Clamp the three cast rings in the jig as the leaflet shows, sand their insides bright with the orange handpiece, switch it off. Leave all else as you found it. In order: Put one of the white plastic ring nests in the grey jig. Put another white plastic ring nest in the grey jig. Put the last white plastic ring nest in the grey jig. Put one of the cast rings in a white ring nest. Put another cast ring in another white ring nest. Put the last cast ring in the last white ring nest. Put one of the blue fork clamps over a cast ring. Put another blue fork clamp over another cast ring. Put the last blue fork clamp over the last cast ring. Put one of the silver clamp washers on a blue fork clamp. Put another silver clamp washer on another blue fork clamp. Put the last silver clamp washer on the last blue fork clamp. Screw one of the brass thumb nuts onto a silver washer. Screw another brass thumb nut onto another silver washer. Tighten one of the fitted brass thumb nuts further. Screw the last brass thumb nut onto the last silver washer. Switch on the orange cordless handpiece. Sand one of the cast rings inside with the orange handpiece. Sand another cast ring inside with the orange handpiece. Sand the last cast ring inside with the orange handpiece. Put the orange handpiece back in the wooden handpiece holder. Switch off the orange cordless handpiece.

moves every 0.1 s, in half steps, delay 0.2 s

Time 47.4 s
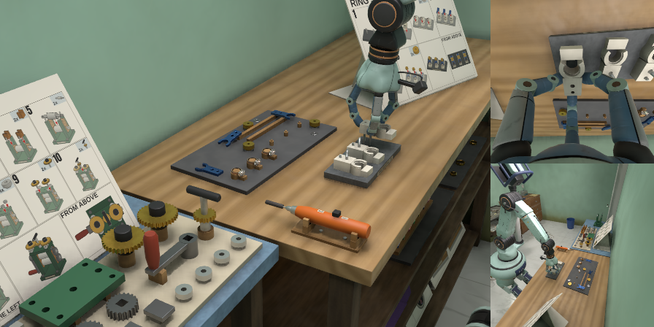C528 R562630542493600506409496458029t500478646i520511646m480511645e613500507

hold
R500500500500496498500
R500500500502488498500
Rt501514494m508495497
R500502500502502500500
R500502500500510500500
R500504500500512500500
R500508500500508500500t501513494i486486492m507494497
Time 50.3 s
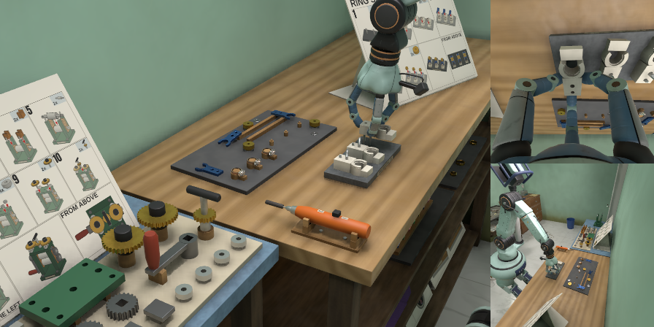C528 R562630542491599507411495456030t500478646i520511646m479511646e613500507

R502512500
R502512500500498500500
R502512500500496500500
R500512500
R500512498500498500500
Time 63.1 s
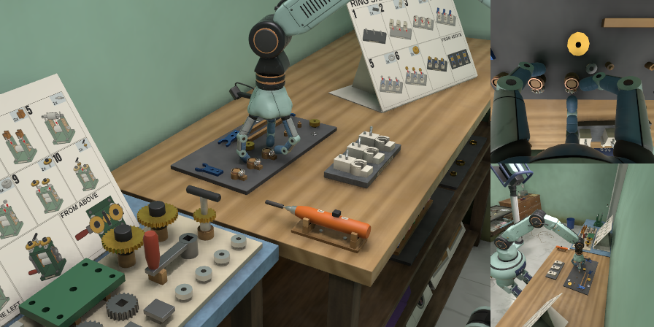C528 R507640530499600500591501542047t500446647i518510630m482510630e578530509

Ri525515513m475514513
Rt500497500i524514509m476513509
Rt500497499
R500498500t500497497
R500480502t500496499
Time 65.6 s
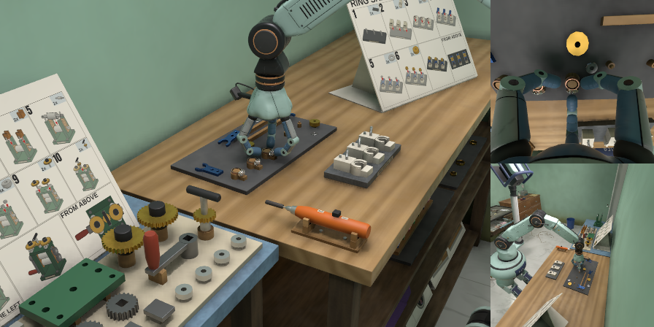C528 R507640530500600500592500539030t500474633i519511632m482510633e578530509

Rt500504500i496498500m501500500
Rt500504500i500500499m500500499
Rt500505500i500500499
Rt500501499i498498498m503498498
Rt500502498i494496497m506496497
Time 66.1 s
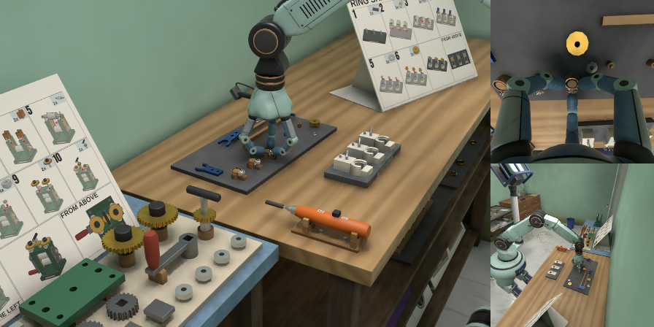C528 R507640530500600500592500539022t500481633i516510633m484509633e578530509

Rt500502497i492495496m507496496
Ri492497497m507497497
hold
hold
R500486500
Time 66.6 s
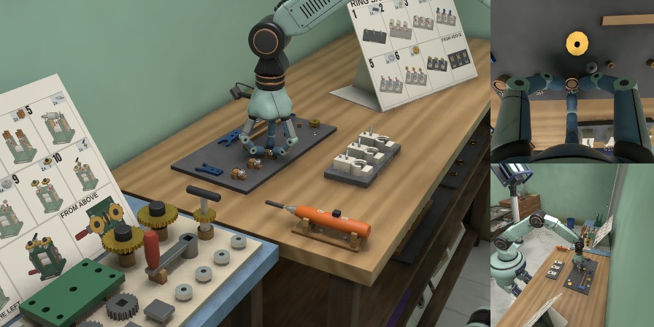C528 R507640530500600500592500539021t500480633i517509633m484508633e578530509

R504472498
R531464485
R561464471
R584466459500498498500
R596472454
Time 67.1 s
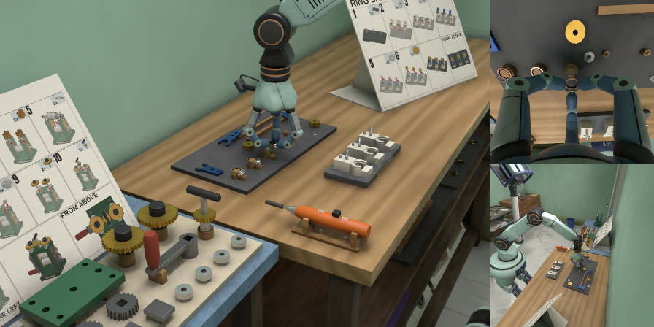C528 R509635529500600500592500539021t500480632i516510633m485508633e581526508

R599476451498498498500
R603480451498496498500i493496495m507498496
R601488451
R598496454500498498500
R576506462
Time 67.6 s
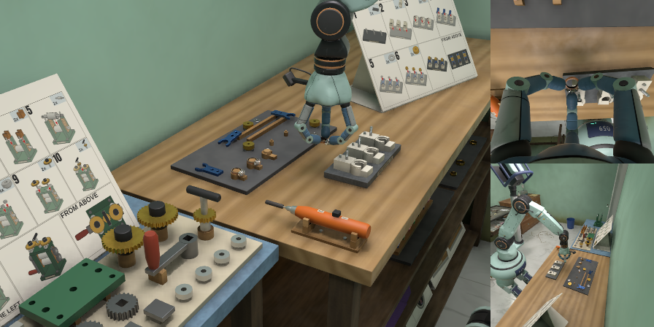C528 R537627516499600500591501541021t500480632i516510633m485508633e599507502

R550516475498498498500
R525532487
R508540497
R502528500
R500510500
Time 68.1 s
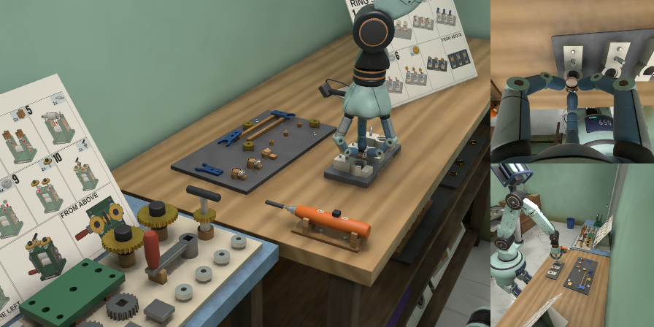C528 R552630508500600499591501542021t500480632i516509633m485509633e608501498

hold
hold
hold
R500502502502500500500
R502506504
R502506502502500500500
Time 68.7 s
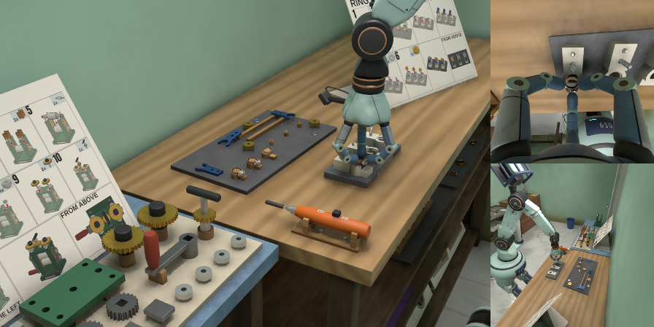C528 R552634509500600499591500542021t500480632i516509633m485509633e605503499

hold
R500504500
R500510500
hold
R500504502
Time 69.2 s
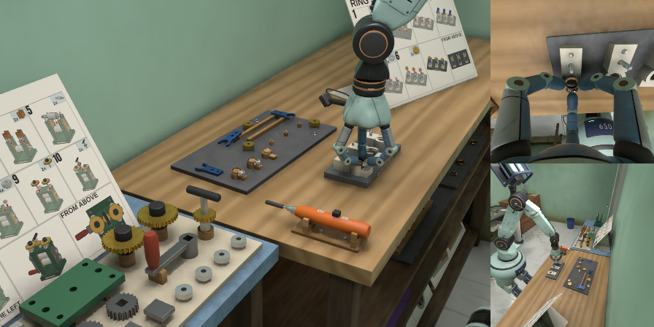C528 R553636509500600501591499542021t500480632i516509633m485509633e604503499

Ri494495496
R502502500
R504502500
R502502498
hold
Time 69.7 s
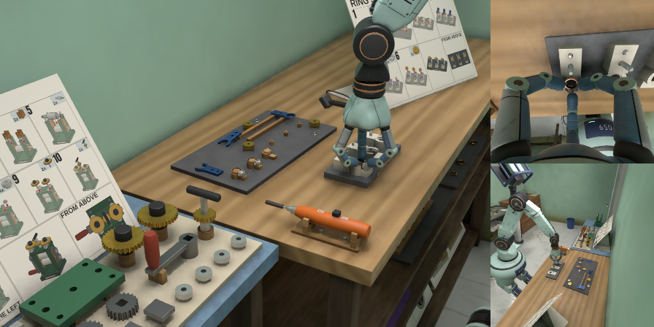C528 R553636509500600501591499543021t500479632i515509633m485509633e604503499

R498502498
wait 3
Rt500503499i496497497m504498497
Rt500501499i499499499m501499499
Rt500499500i501501500m499501500
R500500500t500496500i503502500m497502500
Rt500495500i504502500m496502500
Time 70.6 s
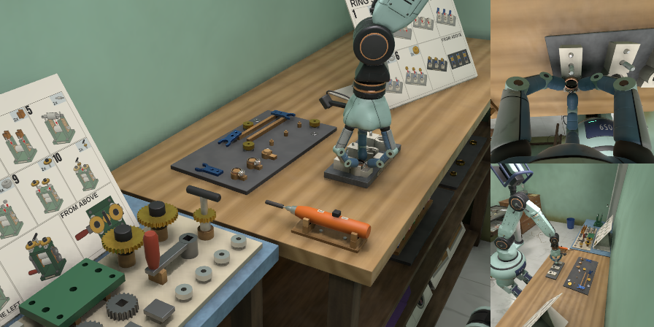C528 R553636509500600501591499542021t500480632i516509632m485509633e604503499

Rt500497500m496502500
Rt500501500
Rm498501500
R500498500
R500490500
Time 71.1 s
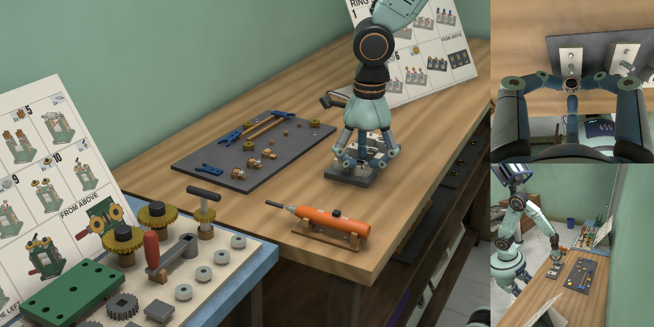C528 R553637509500600501591499542030t500476632i519511632m481512633e604503499

R494478503t500497500i503502500m497501499
R474462505
R449456509m498501500
R425472516i501500500
R408492520
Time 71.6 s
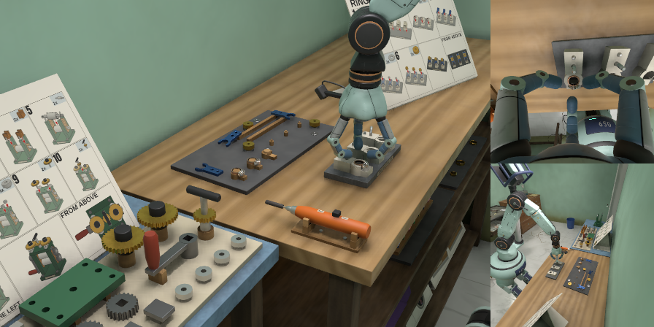C528 R549630510500600501591500543035t500474632i522513632m478513632e606502499

R400506521500502500500
R399512519
R399514519
R400516521
R402518520
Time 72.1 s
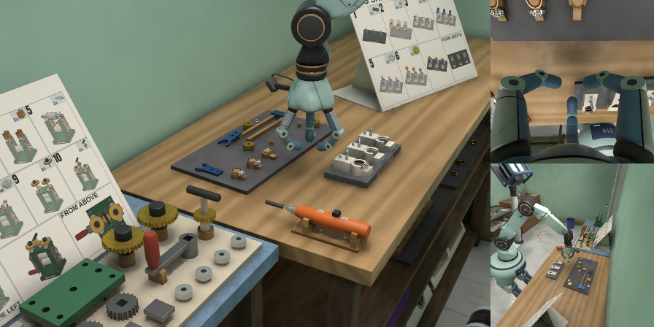C528 R524630515501600500591499542036t500474632i522513632m477513633e592512501

R410518520
R429516515
R451510511
R476504504500502502500
hold
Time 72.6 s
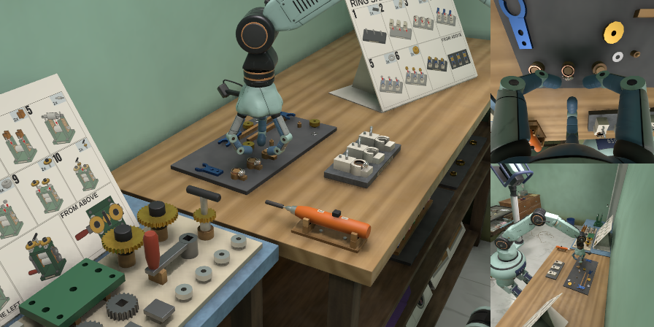C528 R501634519501600500591499542036t500474632i522513632m477513633e576529504

R500500500500500502500
hold
R500504500
R500516498500500502500
R500526498
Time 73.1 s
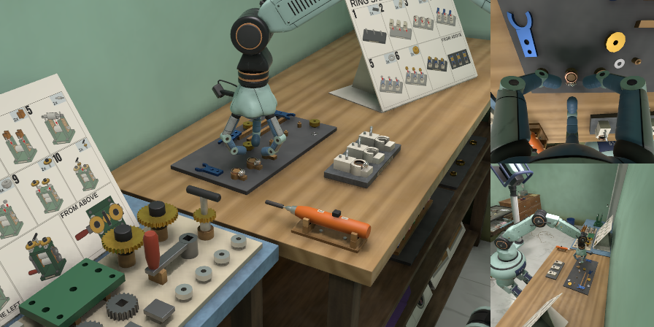C528 R499634520500600500591500541036t500474632i522513632m477513633e575532504

R500526498
R500520500
R500510500
hold
Rt500502500i499500500m501499500
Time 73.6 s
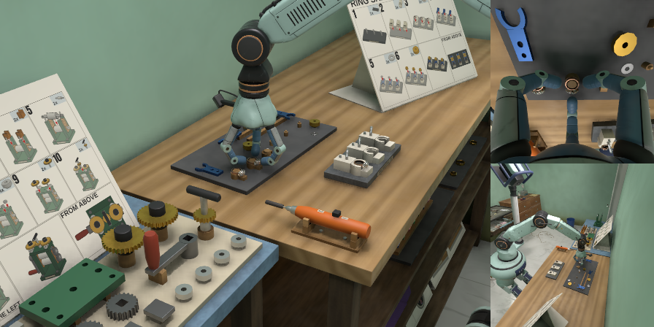C528 R499640519500600500591500541036t500474632i522513632m477513633e573534504

Rt500505500i496498500m504497500
hold
Rt500504500i496498500m505498500
Rt500503500i496498500m505498500
Rt500503500i496498500m505498500
Rt500503500i496497500m505497500
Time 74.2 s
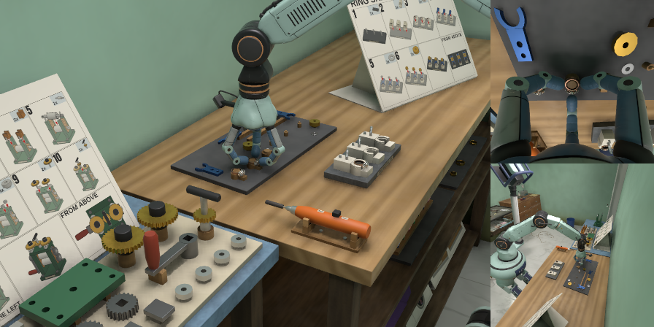C528 R499640519499600500591500541027t500479632i519511632m481510633e573534504

Rt500499500i496497500m500500499
Rt500500499i498499499m503498498
Rt500503497i496498496m505497496
Rt500503498i497498497m505497497
Rt500502499
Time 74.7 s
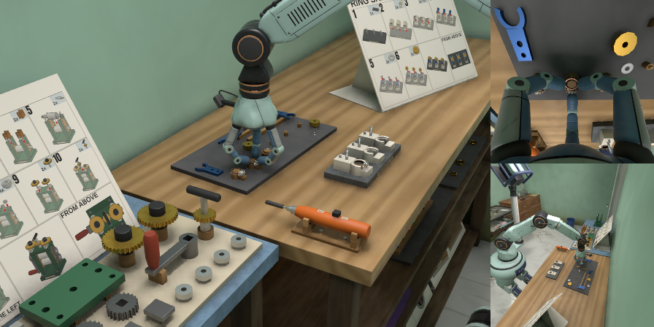C528 R499640519500600500591500541022t500480633i515509633m484509633e573534504

hold
hold
R500486500
R506470499
R534466502
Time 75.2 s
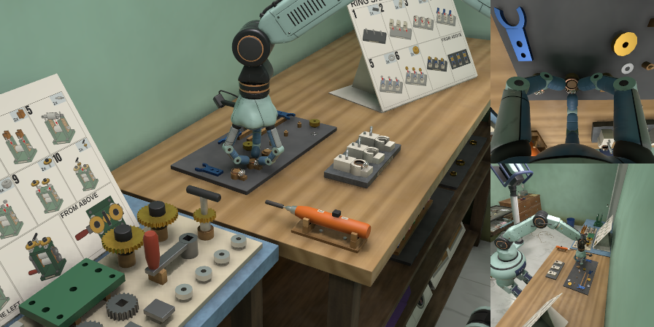C528 R499640519500600500591500541022t500480632i516509632m484509633e573534504

R569472505
R593476506
R605480505
R611482506500498498500t500503498i496498498m505497497
R611484506t500504498m506497497
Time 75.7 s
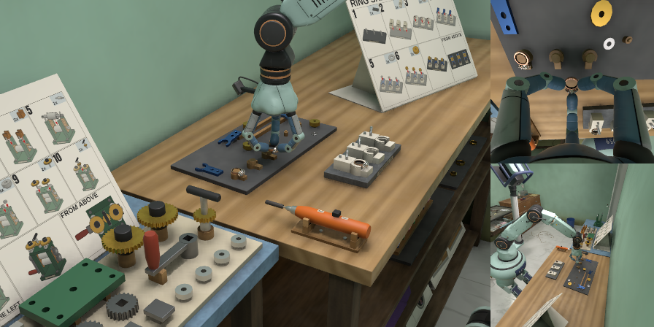C528 R509633520499600500591501541021t500480632i516509632m484509633e583521504

R613488506i495498497
R613490506
R611492506i495497497m506497496
R605494507500498498500
R583502505
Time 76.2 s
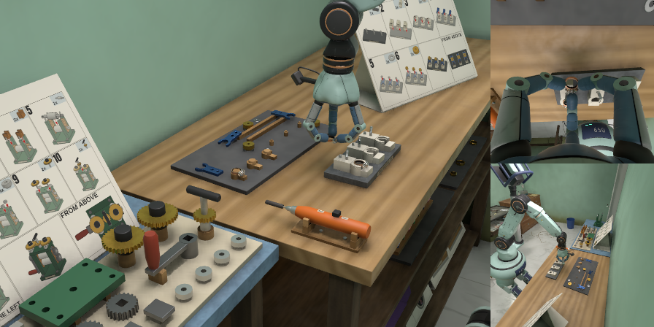C528 R542628522499600500591501542021t500480632i516509633m485509633e603505503

R555512504
R528530501500500496500i496498497m505497497
R508540501t500503498i497498498m504498497
R500528500
R500510500
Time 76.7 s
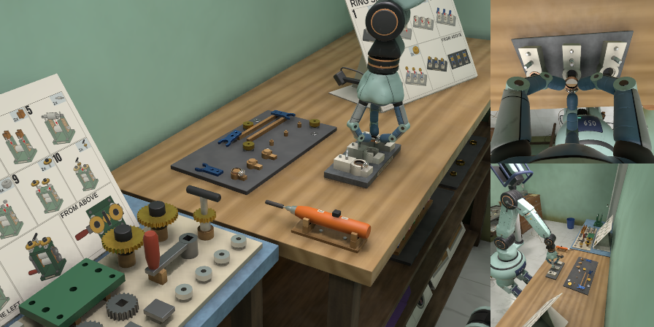C528 R561631523499600500590500543021t500480632i516509633m485509633e612500502

hold
hold
hold
R498502500
R500506500
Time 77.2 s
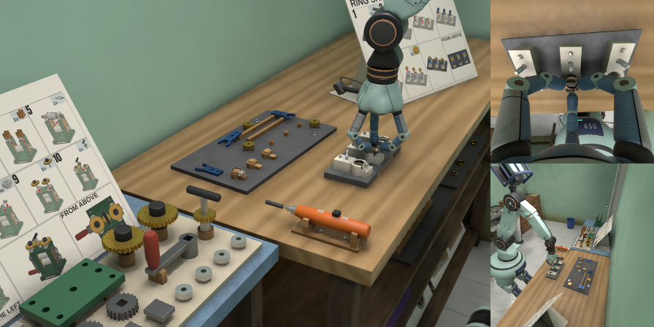C528 R561634523500600500590500543021t500480632i516509633m485509632e609501504

R500508500
R500510500
R500510500
R500506500
Ri496498498
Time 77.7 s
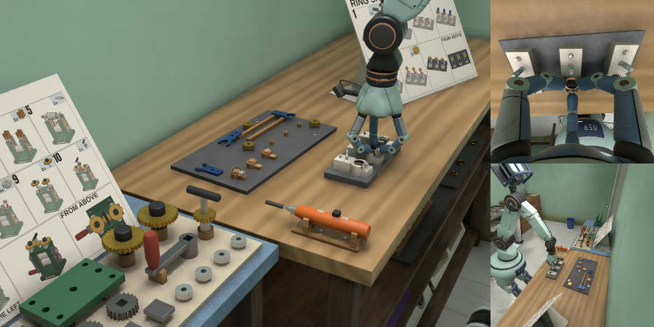C528 R561636523500600500590500543022t500480632i516509633m485509632e608502504

R502502500m504498498
Rt500504498i496497498m505497497
hold
R502502498
R500502498
hold
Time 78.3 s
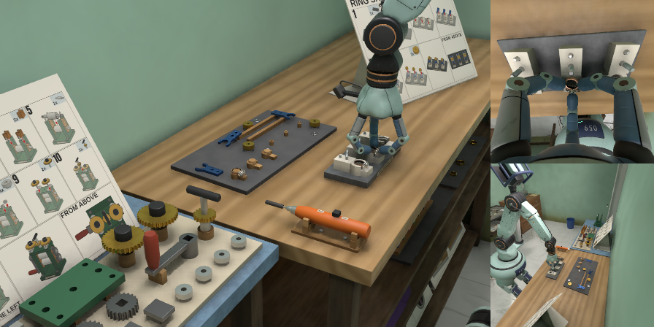C528 R561637523500600500590500543021t500480632i515509632m485509632e608502504

hold
R500502500
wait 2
Rt500502499i498498499m503498499
Rt500501500i499500500m501500500
Rt500498500i502501500m498501500
Rt500496500i503502500m497502500
hold
Rm498501500
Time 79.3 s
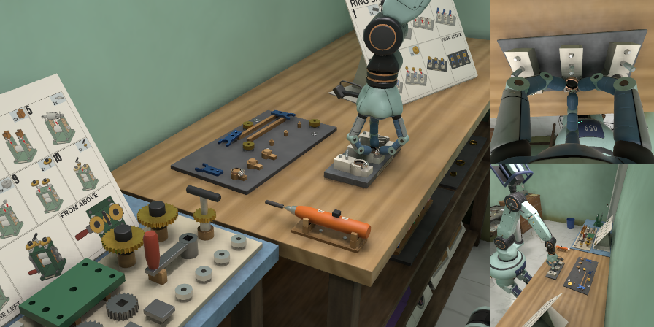C528 R561637523500600500590500543021t500480632i515510632m485509632e608502504

Ri502501501
Rt500498501
R500496500i502501501
R500488500
R488472497t500498500i504502500m496502500
R465454494
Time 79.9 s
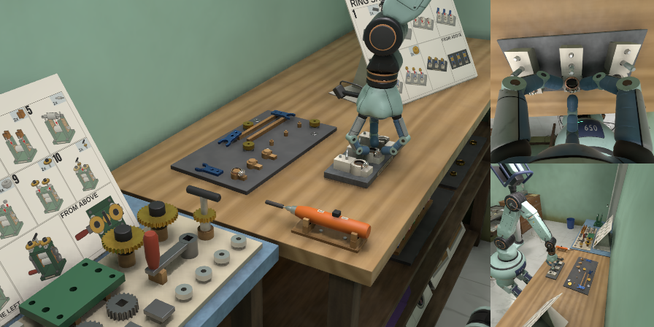C528 R561637523500600500590500543028t500476632i518511632m482511632e608502504

R436454489t500499500
R412474481
R395494479
R389504477m499500500
R391508477500502502500
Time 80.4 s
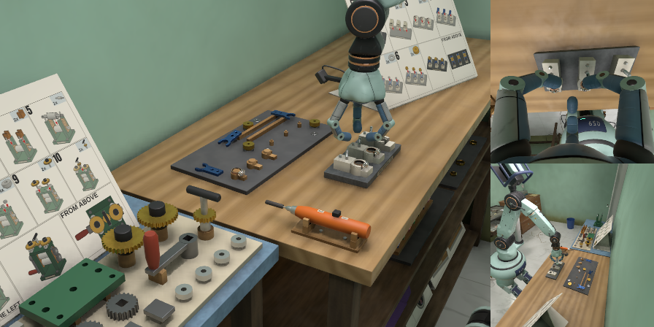C528 R549627520500600500590499543035t500474632i522513632m478513632e607502502

R391510477
R391514477
R391516479
R393516479
R393518477
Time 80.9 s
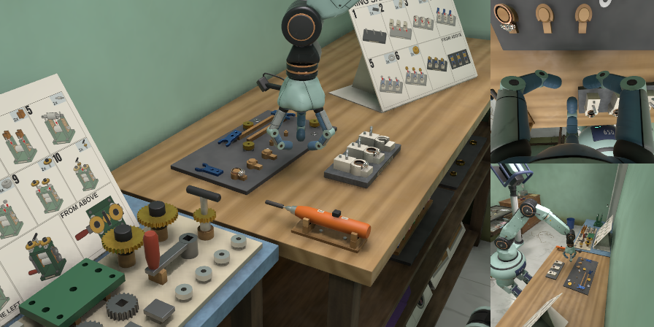C528 R519630514501600501591499542036t500474632i522513632m478513632e588516501

R405516480
R428512485
R455508493498502502500
R479504496
R496500500500500502500
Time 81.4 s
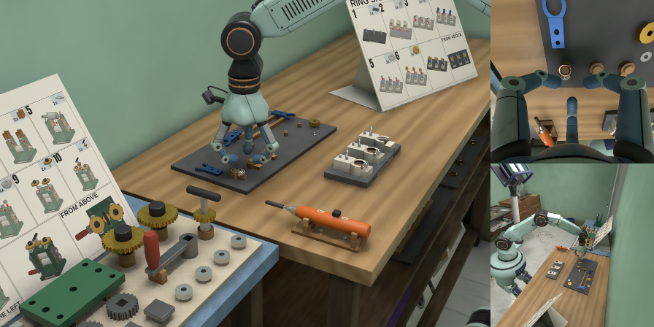C528 R493634508501600501591499542036t500474632i522513632m478513632e572535499

hold
hold
R500516500
R502528500
R502528500
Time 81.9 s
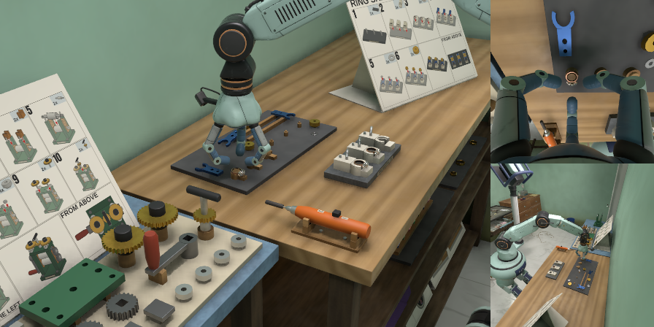C528 R491634508500600500591500542036t500474632i522513632m478513632e570537498

R500520500
hold
hold
R500500500t500505500i496497500m504498500
hold
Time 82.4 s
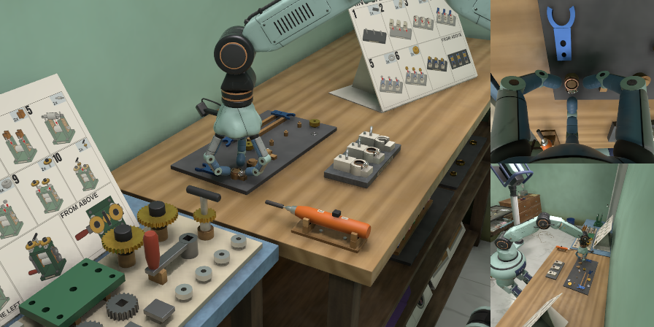C528 R491640508500600500591500542036t500474632i522513632m478513632e569539499

Rt500504500m504498500
Rt500503500i496498500m504498500
Rt500503500i496498500m504498500
Rt500503500i496498500m504498500
Rt500504500i496498500m504498500
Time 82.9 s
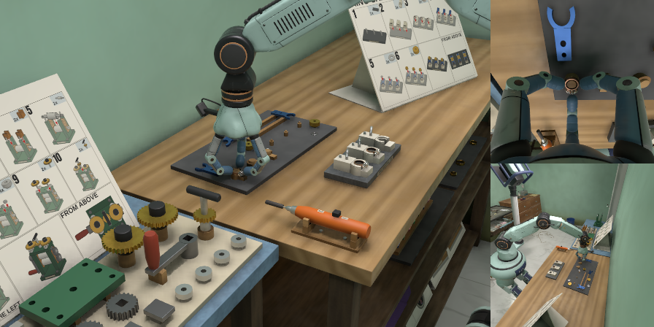C528 R491640508500600500591500542025t500479632i518510632m482510632e569539499

Rt500500499i498499499m501499499
Rt500502498i496497497m504497497
Rt500503497i494497496m506497496
Ri495497496
hold
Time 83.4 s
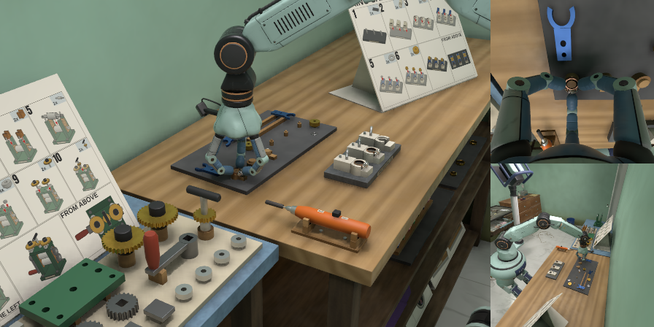C528 R491640508500600500591500542021t500480633i516509633m484509633e569539499

hold
R500486500
R506470501
R538466514
R575470526
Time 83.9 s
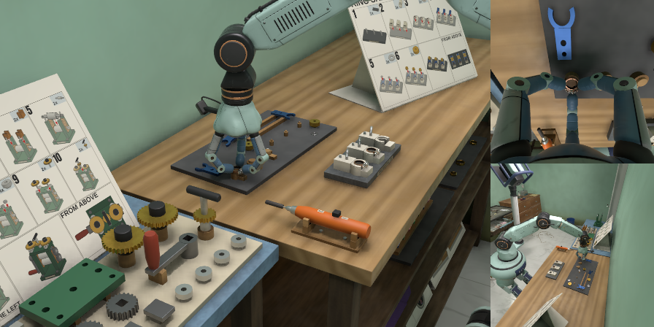C528 R491638508500600500591500542021t500481632i516509633m484509633e569539499

R600474536
R613480540
R617484542
R617484542
R615486542
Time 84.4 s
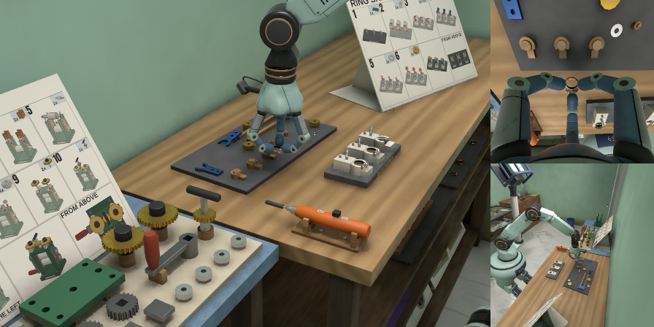C528 R514631517499600500591501542021t500480632i516509633m484509633e583520502

R619486544500498498500
R619488544
R617492542
R615502542
R611510541
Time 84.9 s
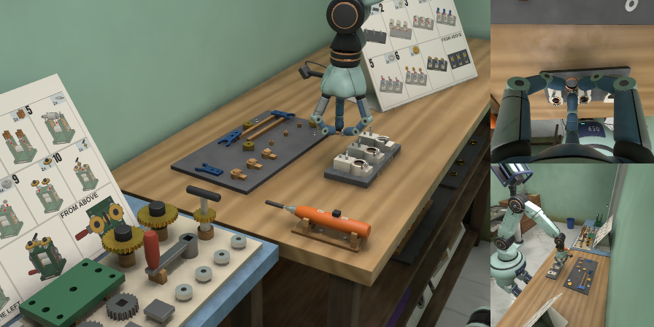C528 R546627528499600500591501542021t500480632i516509633m484509633e603505505

R588510533
R561512524
R529526511
R508538503
R500528500m505496496
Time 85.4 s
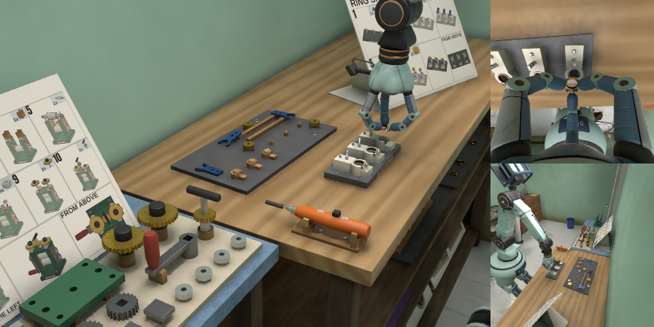C528 R570630537499600500591501542021t500480632i516509633m484509633e615499506

R500510500
hold
hold
R498500502
R498502502500500498500
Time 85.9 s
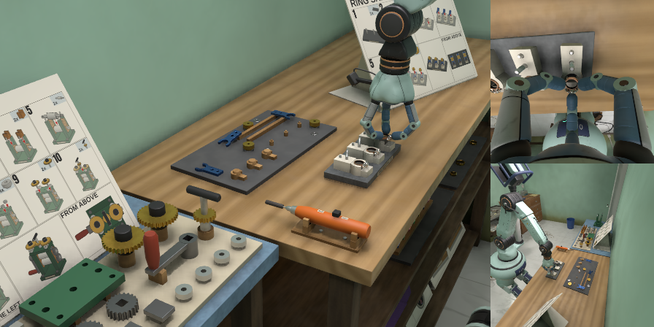C528 R570635537500600500591500542021t500480633i516509632m484509632e612501508

R498504502
R498508500
R500510500
R500510500
hold
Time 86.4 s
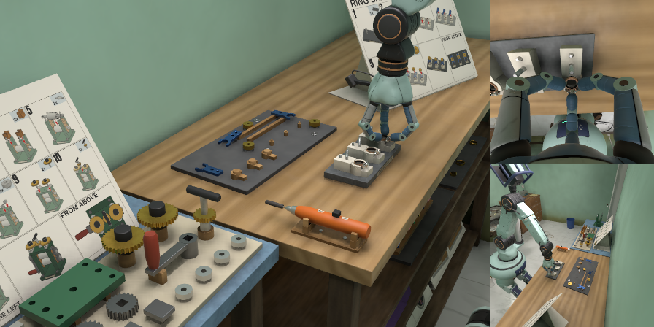C528 R570636537501600500591500542021t500480633i516509632m484509632e611502509

R500500500
hold
R500502500
Ri496496497
hold
hold
